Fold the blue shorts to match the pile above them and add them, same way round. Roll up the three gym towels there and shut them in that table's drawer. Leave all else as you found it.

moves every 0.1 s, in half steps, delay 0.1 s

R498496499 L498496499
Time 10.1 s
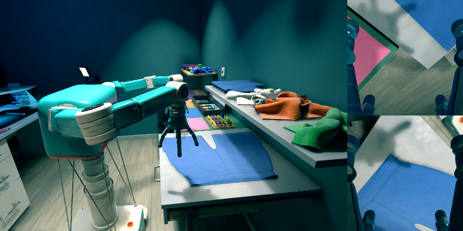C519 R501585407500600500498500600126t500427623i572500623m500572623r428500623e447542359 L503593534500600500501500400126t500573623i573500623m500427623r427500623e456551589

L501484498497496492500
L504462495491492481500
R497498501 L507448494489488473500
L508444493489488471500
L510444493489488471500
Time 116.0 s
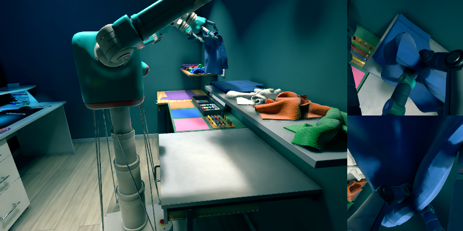C519 R552482500580560509561421490005t500504620i583500619m500523621r425500622e518453424 L545483547580560509560421487001t500529622i575500622m500514618r425500622e467469603

R532494506501502487500e501504507 L539498507501502487500
R533496504502504486500t500523480e502508505 L539498507500502487500
R535498505502502486500e506514507 L539498507500502485500
R535496505501502487500e508520506 L537498506501502487500
R536498504501502487500t500523479e508518506 L538496504501502489500
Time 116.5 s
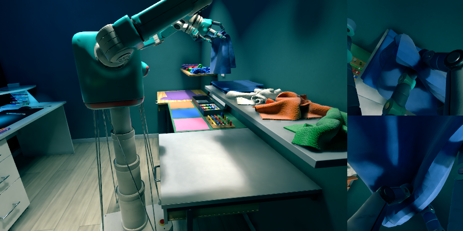C519 R562482502586550508550415487005t500505620i583500619m500523621r425500622e518455426 L557483549587550508550415485001t500529623i575500622m500514617r425500622e469473603

R537498502502500490500m500465477e505512503 L540498503501500489500
R537498502502500492500 L540500503501500489500
R539500501502500492500 L539500503502500492500
R539500503502500492500 L539498503502500492500e515502487
R539498501500500491500 L539498501500500491500e515504487
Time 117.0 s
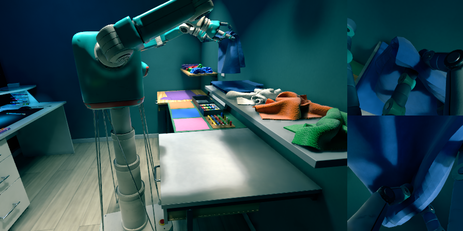C519 R574482503590543508543411486005t500505620i583500619m500523621r425500622e520459427 L569484550590542508543411484001t500529623i575500622m500514617r425500622e474477600

R539498501500500491500 L539498501500500491500
R537500502502500492500 L539500503499500493500
R537500502502500492500 L539500503500500491500
R539498503502500492500 L539500503500500491500
R539498501502500492500 L539498501502500492500
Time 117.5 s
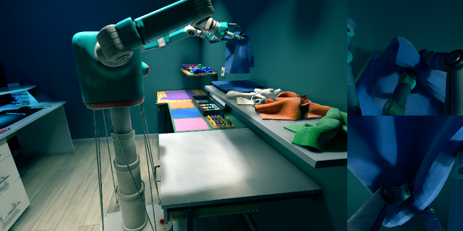C519 R585483504593536507537408485005t500505620i583500619m500523621r425500622e521463429 L581485550593536507536408485001t500529623i575500622m500514617r425500622e478479596

R539500501500500491500 L539498503502500492500
R539500501500498491500e501510512 L539500503499498493500
R539498503502498492500 L539500503499498493500
R537496502502500492500 L539498503500500491500
R529498500 L530498501502500492500
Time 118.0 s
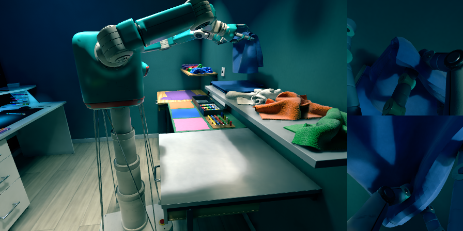C519 R597483504595529508530406485004t500505620i583500619m500523621r425500622e522467431 L592485551595530508531406485001t500529623i575500622m500515617r425500622e484482590

hold
R498496499501500498500
hold
hold
hold
